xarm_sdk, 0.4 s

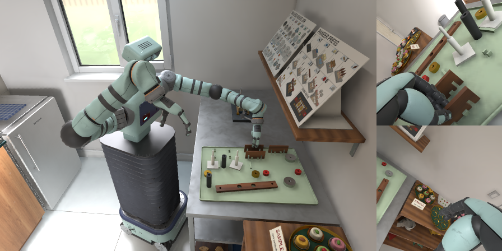R 456 -328 436, 0 0 -100, 100 0 0, 81, tips 13 -10 103, 18 89 104, 3 90 105. L 639 161 55, 0 0 -100, -37 93 0, 1, tips 13 -31 104, 19 -45 105, 5 -45 105. Base. Camera 790 -856 874, -39 72 -57, 89 45 -4
right.set_servo_cartesian([455.6, -327.6, 435.7, -179.8, 0.0, 90.0])
right.set_gripper_position(850)
right.move_thumb(12.6, -10.3, 103.3)
right.move_index(17.8, 89.0, 104.3)
right.move_middle(3.4, 89.6, 105.3)
left.set_servo_cartesian([639.5, 161.2, 55.1, 179.8, -0.1, -158.0])
left.set_gripper_position(9)
left.move_thumb(12.8, -31.3, 104.2)
left.move_index(19.0, -44.5, 105.3)
left.move_middle(4.5, -44.9, 104.6)
base.move(0.0, 0.0, 0.0)

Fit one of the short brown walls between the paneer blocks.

right.set_servo_cartesian([455.6, -327.5, 435.7, -179.7, 0.1, 90.0])
left.set_servo_cartesian([638.9, 162.5, 77.4, 179.8, -0.1, -158.0])
left.set_gripper_position(0)
left.move_thumb(15.7, -49.2, 97.1)
left.move_index(17.4, -34.3, 100.9)
left.move_middle(4.3, -37.9, 101.1)
base.move(0.1, 0.0, 0.0)
